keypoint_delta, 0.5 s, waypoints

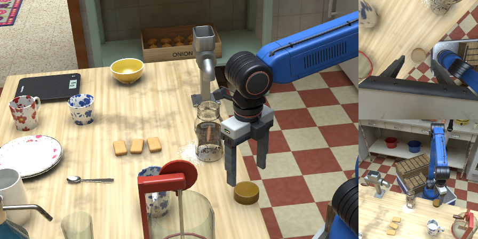R 125 864 1085, 0 100 0, 78 0 63, 92. Camera 946, -3 54 84, 100 5 0

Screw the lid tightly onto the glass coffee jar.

R501525499504499503497499498
